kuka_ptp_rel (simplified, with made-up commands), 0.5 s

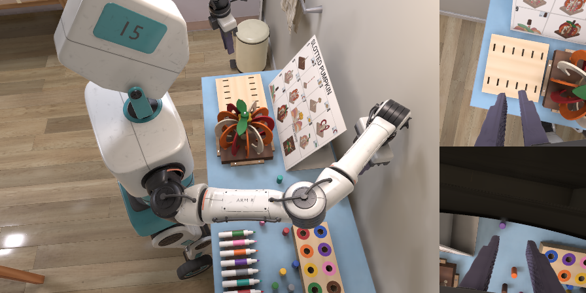R joints 105 34 -100 56 -79 96 -140, 593 -308 260, 0 0 -100, -31 -95 0, 42. L joints 109 59 -86 109 -80 101 -129, 443 281 304, 14 0 -99, 0 -100 0, 19. Torso joints 391. Base. Camera 83 -537 1138, 16 47 -87, 91 -41 -6

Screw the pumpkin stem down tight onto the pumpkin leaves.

R: PTP_REL {A1 -11.12, A2 1.43, A3 -1.24, A4 0.01, A5 -3.25, A6 -11.11, A7 -1.05}
L: PTP_REL {A1 -0.01, A2 0.03, A3 0.00, A4 0.05, A5 -0.01, A6 -0.02, A7 0.02}
